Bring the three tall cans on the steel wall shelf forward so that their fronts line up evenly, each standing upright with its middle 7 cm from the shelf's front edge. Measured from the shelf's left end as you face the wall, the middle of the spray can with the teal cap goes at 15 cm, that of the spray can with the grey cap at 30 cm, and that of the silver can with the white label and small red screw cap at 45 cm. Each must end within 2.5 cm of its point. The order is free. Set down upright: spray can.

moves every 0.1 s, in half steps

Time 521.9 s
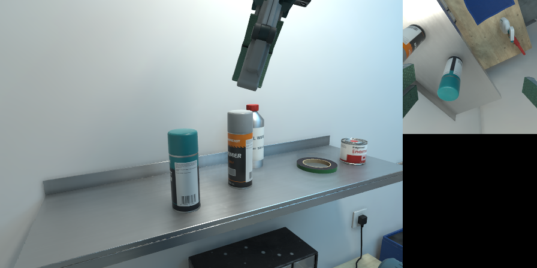C512 R519504361471595505483500402164e572479207

hold
R498500501506492498500
R494502500514480497500
R493502499517472495500
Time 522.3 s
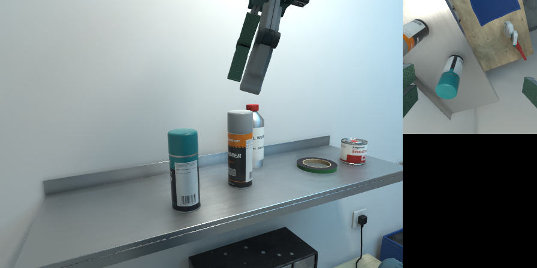C512 R518504361472596509493507400164e573479206

R494502500519470492500
R492502501519470492500
R493502499517470493490
R494502500517470493500
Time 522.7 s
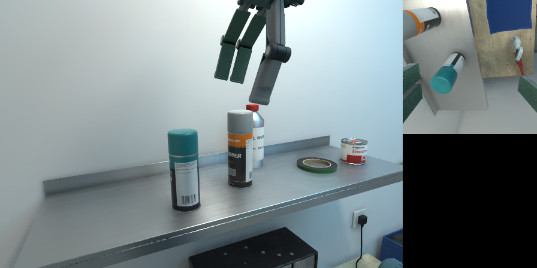C512 R517504361475596515517520404154e574480202

R493504503517470493492
R492502501517472493500
R494502500516472491492
R493502499516470491500
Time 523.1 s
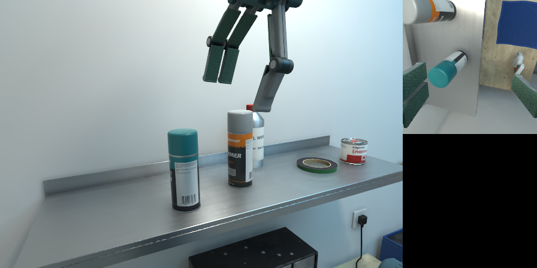C512 R515505361477595521541529413137e576481199

R492504501516470491492
R494502500513470490500
R492502501513470490492
R492502501513470490500
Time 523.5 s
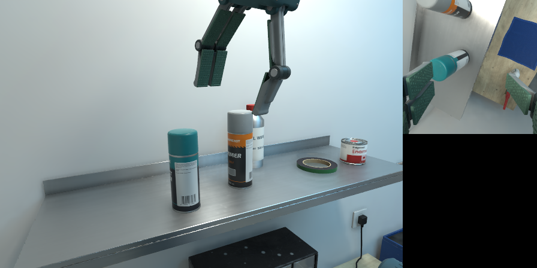C512 R513506362478594526562534429121e578481196

R493502499513470490492
R492504501513468490500
R494504500513468488492
R494502500511470489500
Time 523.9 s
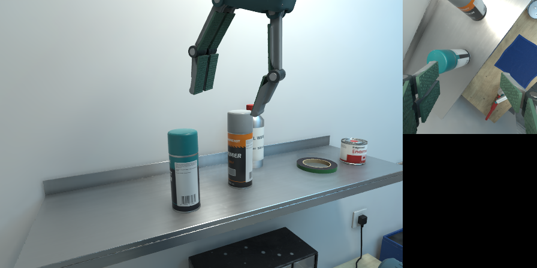C512 R512506362480593530580533451104e579482194

R491502499511470489494
R492502501511468489500
R492502501509468490500
R492504501507468491500
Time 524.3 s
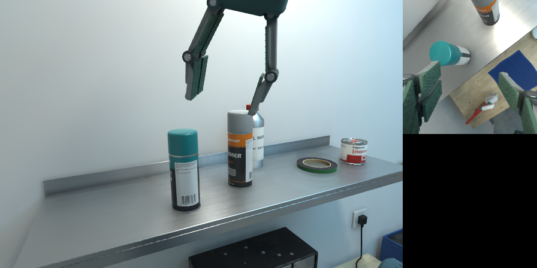C512 R510507362480593532591530471097e580482194

R493504499506468489500
R494502500506468489500
R492502501507468491500
R494502500507468491500
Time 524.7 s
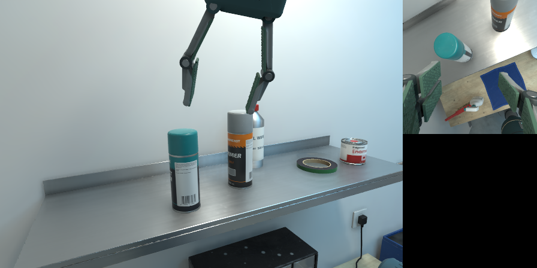C512 R508507362479593532598522500097e580482194

R493502499506468489500
R492502501506468489500
R492502501507466491500
R491502499507466491500
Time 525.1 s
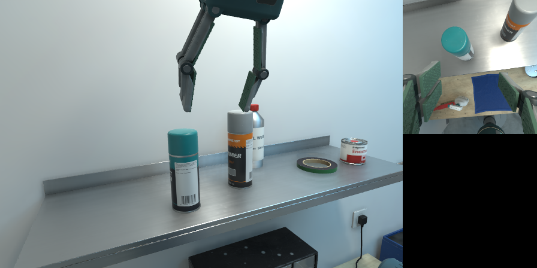C512 R506508362479593531596513527097e580482195

R491504499507468491500
R492504501507468491500
R494502500508468488500
R494502500507472491500
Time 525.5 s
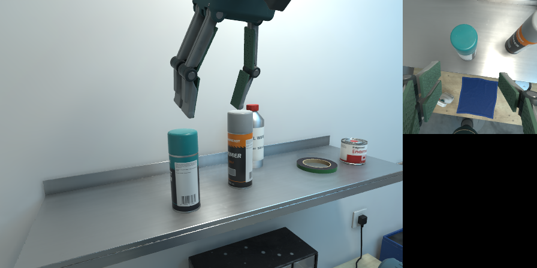C512 R505509362479593531588504548097e581481195

R491502499504480494500
R496502500503488497500
hold
R500500500
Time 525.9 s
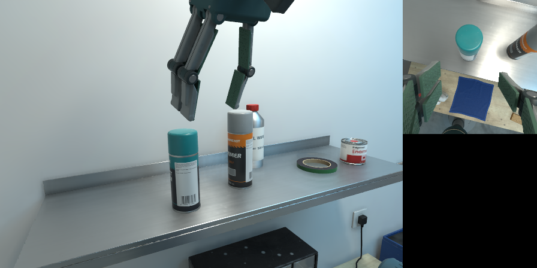C512 R504509362479593531582500557097e581481196

hold
hold
R497508503
R493518509
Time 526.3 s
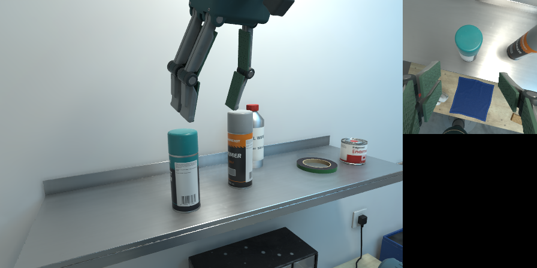C512 R503510363479593531583500556097e581481196

R484534519
R478550526
R473562535
R472568537
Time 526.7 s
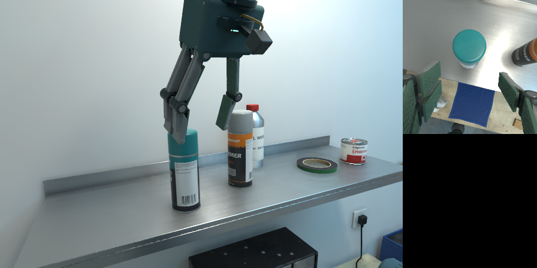C512 R498522369479593531583500556097e579481200

R472572537
R472574537500498500500
R476574536
R478574535
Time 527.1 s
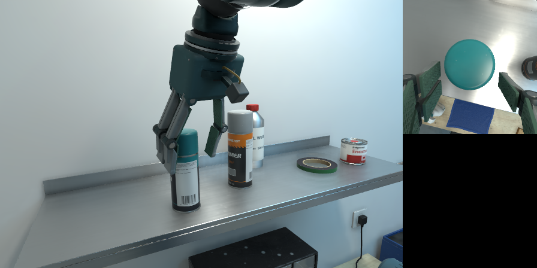C512 R492539378479593531582500557097e576480207

R479566528
R483554522
R489542515
R493530509
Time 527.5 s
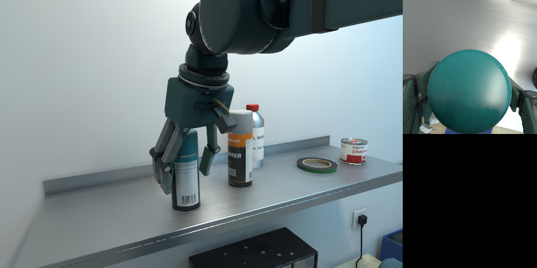C512 R489551382479593531582500557097e574479212

R496518506
hold
hold
R499498498500500500461
hold
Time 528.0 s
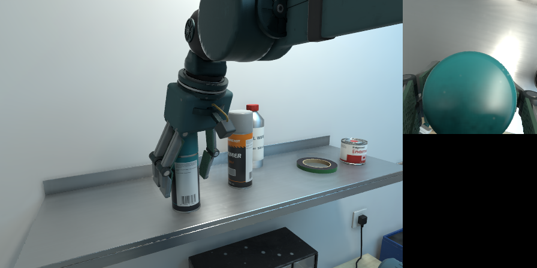C512 R488552383479593531582500557097e574479213

R500500500
hold
hold
hold
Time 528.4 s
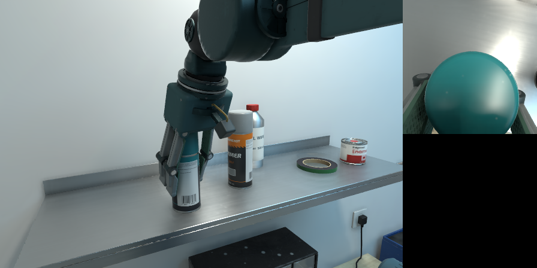C512 R488552383479593531582500557065e574479213

hold
hold
R500498500498500501492
R500490500
R500480500500500500500
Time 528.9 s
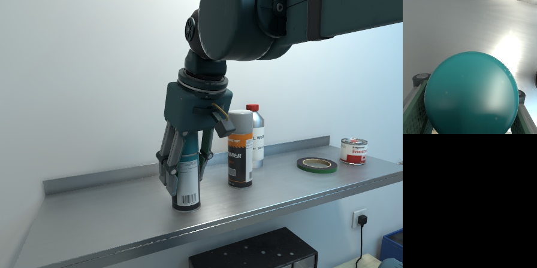C512 R488552383478593531582500557065e574479213

R502470499
R502468499
R500480500
R500492500
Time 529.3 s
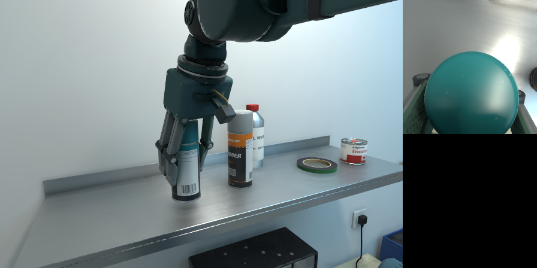C512 R489546383479593531582500557065e574479213

hold
hold
hold
hold
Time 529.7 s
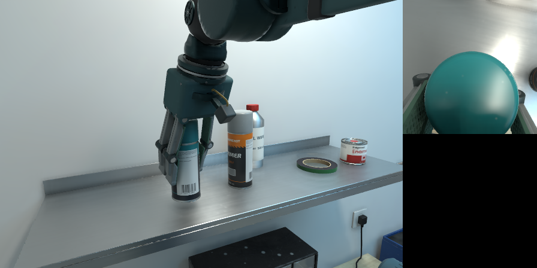C512 R489546383478593531582500557065e574479213

R486498493
R472498485
R454498478500498500500
R441496472500494500500
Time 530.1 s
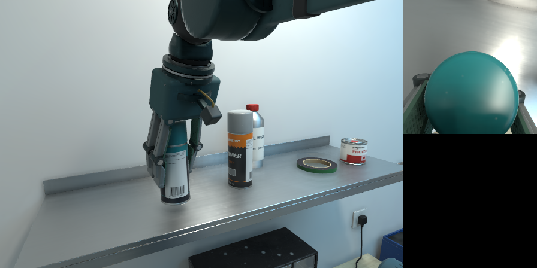C512 R481546379479593531582499558065e574479213

R430496466498486501500
R425498464499480503500
R425498464499478503500
R425498464499478503500
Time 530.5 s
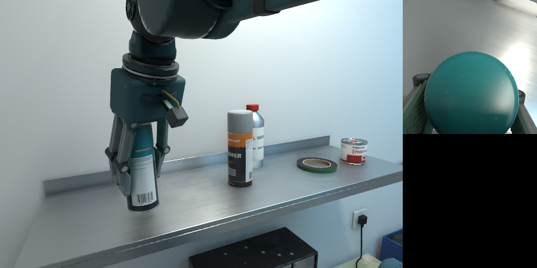C512 R464546371476593528573498569065e574479216

R427502465497482503500
R435510468497488503500
R454520478499492503500
R473526487
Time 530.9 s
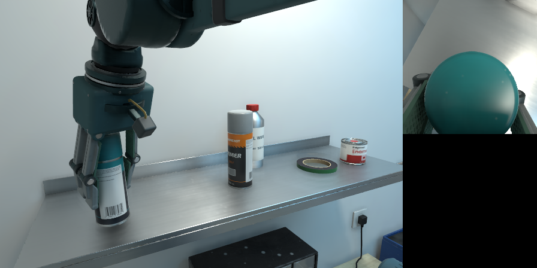C512 R452549366473593526567499574065e572479219

R489524494
R497518497499500503500
R502508499
hold
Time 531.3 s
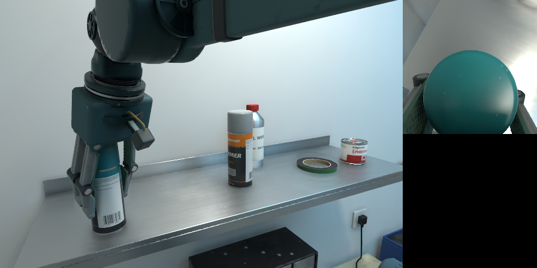C512 R451552365472592525567500574065e572479219

hold
R500502500500500500531
hold
hold
hold
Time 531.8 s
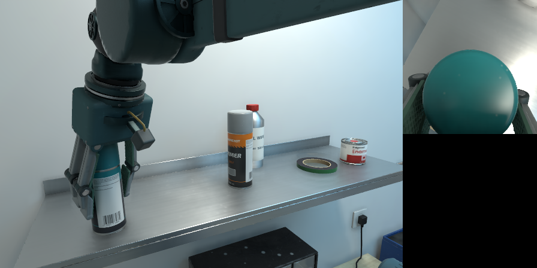C512 R451553365472592525567500574083e572479219

hold
hold
R502498499
R507488495
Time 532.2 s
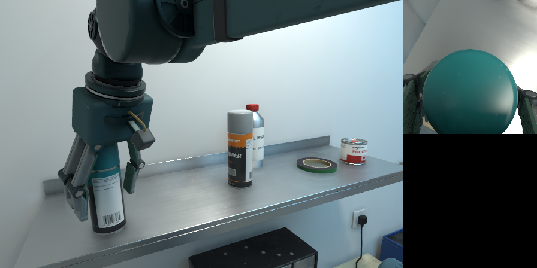C512 R451552365472593525567500574096e572479219

R514474488
R525456477
R535442469
R546430464
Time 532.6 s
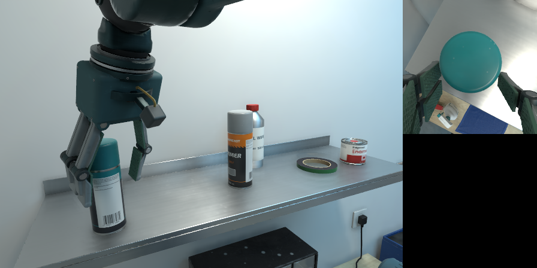C512 R456543360472593525567500574096e576479213

R553424465
R562426477499502498500
R572434492499504498500
R579448513500508500500
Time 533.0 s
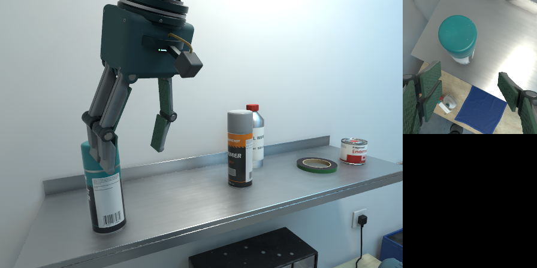C512 R472526355472593526568500573096e582480204

R585460528500514500500
R587472542501520497500
R589478548501526497500
R590480552501530497500
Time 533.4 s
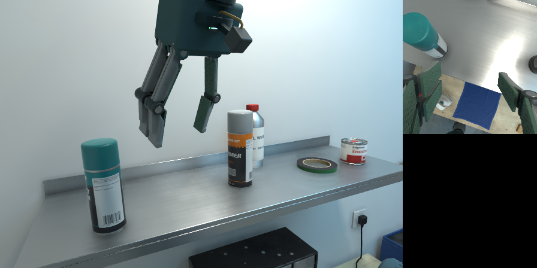C512 R491519364476593529579502561096e580481201

R591480554503532497500
R589478554503532497500
R591478554503532497500
R591480554502528495500
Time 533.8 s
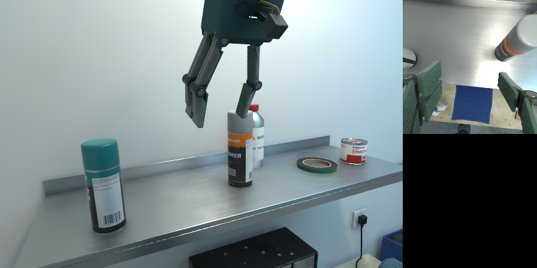C512 R511514375482593534591502542096e577480201

R590480550502524495500
R580482547503520497500
R569486541503514497500
R551490529
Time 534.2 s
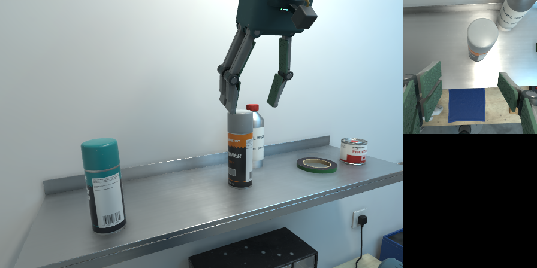C512 R527511384487593535595502532096e573480205

R534494521
R517496510
R506498504501502497500
hold
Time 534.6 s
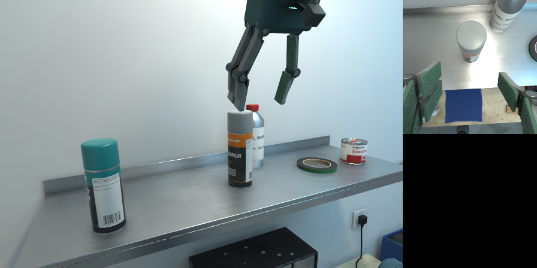C512 R531510386488593536595501531096e572479207

hold
R497512510
R494528522
R489544537
